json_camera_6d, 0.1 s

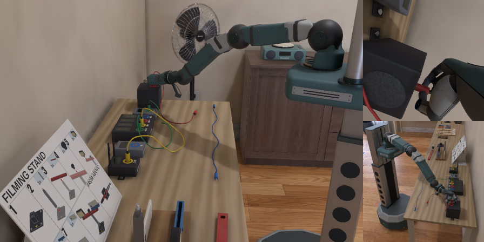R -147 -197 1996, -22 -1 97, -97 -6 -22, 1, tips 16 35 105, 19 57 108, 7 45 62. Base. Camera 698, 1 -93 -38
{"arm": {"position": [-0.147, -0.197, 1.996], "rotation": [-0.057, 0.998, -0.001, -0.973, -0.056, -0.224], "gripper": 0.001, "thumb": [0.016, 0.035, 0.105], "index": [0.019, 0.057, 0.108], "middle": [0.007, 0.045, 0.062]}, "base": [0.000, 0.000, 0.000]}

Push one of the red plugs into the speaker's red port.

{"arm": {"position": [-0.146, -0.196, 1.998], "rotation": [-0.051, 0.999, 0.000, -0.975, -0.049, -0.218], "gripper": 0.000, "thumb": [0.016, 0.038, 0.104], "index": [0.019, 0.054, 0.106], "middle": [0.007, 0.045, 0.062]}, "base": [0.000, 0.000, 0.000]}
